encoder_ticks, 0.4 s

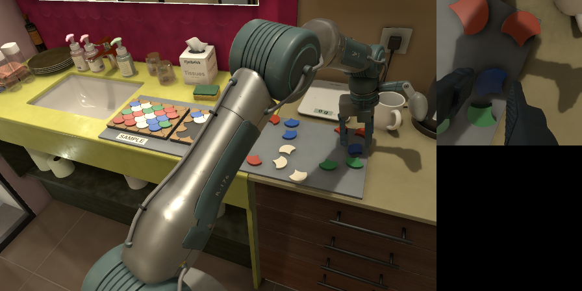R joints 21 49 71 -12 56 162, 671 -285 868, 1 -19 -98, 6 -98 19, 43. Torso joints 109. Base. Camera -75 -242 1500, 65 37 -67, 40 -91 -12
2282,2610,2853,1913,2684,3893,43,109,0,0,2048

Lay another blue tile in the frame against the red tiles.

2280,2624,2849,1912,2678,3902,43,109,0,0,2048
